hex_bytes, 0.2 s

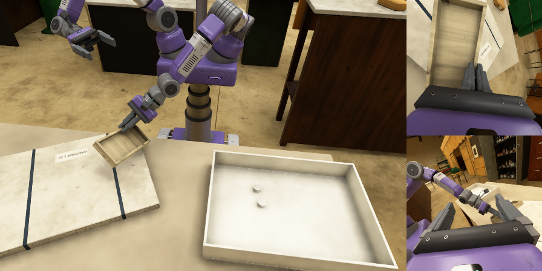R -348 405 889, 79 7 -61, -61 15 -78, 94. L -268 627 725, -72 60 -34, -68 -54 49, 8. Camera 763, 2 67 74, 100 -3 0

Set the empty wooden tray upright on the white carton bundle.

8008008008008008000007A68AD8F08DB6FE95FFFF
